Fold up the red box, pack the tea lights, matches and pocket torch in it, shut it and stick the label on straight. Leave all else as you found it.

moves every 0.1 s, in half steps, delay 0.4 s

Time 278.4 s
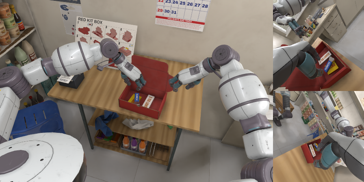C547 R555672420490593537402497481040t521527654i530588655m506588655e599655306 L496690441515596524414501551040t521473653i529412654m506415654e365654401

R500494513508482502500 L444454520510534489500e478496495
R501496516511482501500e490498519 L449458523510534489500e488498498
R501498516511482501500e490496519 L458466528509534491500
R501494514510482503500 L472474532509534491500
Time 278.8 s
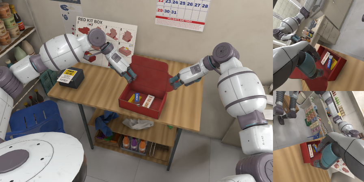C547 R555672424484590542405498468040t521527654i530588655m506588655e597656310 L484679444529592527429501571040t521472653i530411654m506412655e358654399

R501498514508482502500 L484486539507534490500
R503498515509482500500 L494494545507536490500
R502496517509482500500 L501498550507536490500
R501496516508482502500 L502500548506534492500
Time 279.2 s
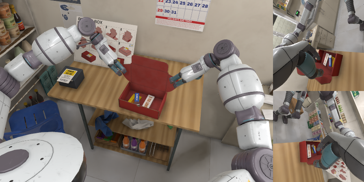C547 R555670427475586546411499454040t521527654i530588655m506588655e594655314 L476670450544587524452500588040t521472653i530411654m506412655e358654399

R500496513508484502500 L502498544506532492500
R500498509506490501500 L501500528505520496500
hold
L499500502502500501500
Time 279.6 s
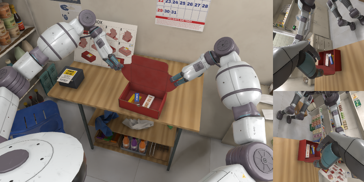C547 R555669430469583547417501444040t521527654i530588655m506588655e591656319 L476669459554582516473499596040t521472653i530411654m506412655e369654402

L500500500
R499502502 L502502501
R492514511 L514516503e508496502
R484528521 L527530505
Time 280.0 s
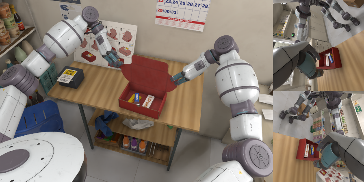C547 R555669431467581548420502440040t521527654i530588655m506588655e590656321 L476669462557581513482497598040t521472653i530411654m506412655e375653402

R479536527 L533536506
R479538527e486510522 L532536508
R479536527e485506524 L532536508
R481530524500502500500e488508514 L529534504499498502500
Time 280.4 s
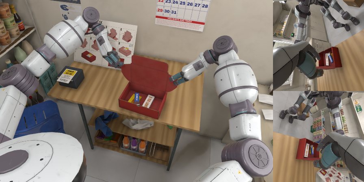C547 R553672433467581548420502440040t521527654i530588655m506588655e589657322 L478672463557581513481497598040t521472653i530411654m506412655e377653403

R485520512500514500500e505510496 L521520500497484501500
R493508501499528502500e524510467 L506506497498470499500
R497496494499536502500 L497496494498464499500
R495494493499538502500 L498494490498464499500
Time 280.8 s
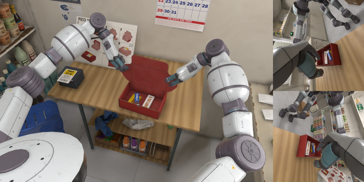C547 R548680440467582548419502441040t521527654i530588655m506588655e586659327 L486680464556581513480498598040t521472653i530411654m506412655e383656403

R496498495499536502500 L499498493498464499500
R497502496499536502500 L500502496498464499500e444504491
R496500495499536502500 L500502496498464499500
R492498494500536500500 L502498492498464499500
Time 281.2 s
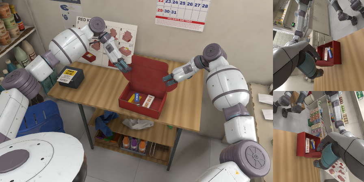C547 R548680439478582553408501460040t521527654i530588655m506588655e591661319 L486680463552582524459499591040t521472653i530411654m506412655e373659402

R489498492502536501500e523494456 L502498488500464500500
R487498491502538501500t501501499e522488458 L505498487500464500500
R486498493500536500500e518484466 L506498485501462498500t501499500
R486498493500536500500 L507498483501462498500
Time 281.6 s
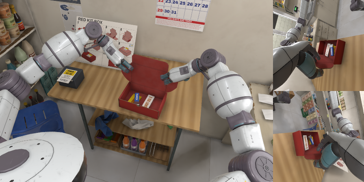C547 R547680439492583556401500486041t521527654i530588655m506589655e596661311 L486680463544582536436500577041t521473653i530411654m506411655e363659400

R483500493502536501500 L506500485500464500500e469476490
R483498493502536501500t502502500 L508498484500464500500t502498500m499500500e479468493
R477498497500536500500t502503500 L516498483501464498500e488468496
R471500498500536500500 L522500480500464500500t502497500m499499500
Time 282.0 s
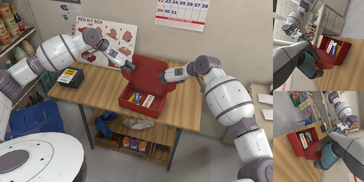C547 R545680437509583555401501516041t521526653i530588655m506588654e599658304 L487680460531582548416500555041t520474653i530411654m506412654e355657398

R469498504497530501500 L525498482496470503500
R473500504490522502500 L525498484491478504500m500498500
R477500506479510505500t500504500 L522500489481490510500t501496499
R480500508469498506500 L520502492474502515500m501500500
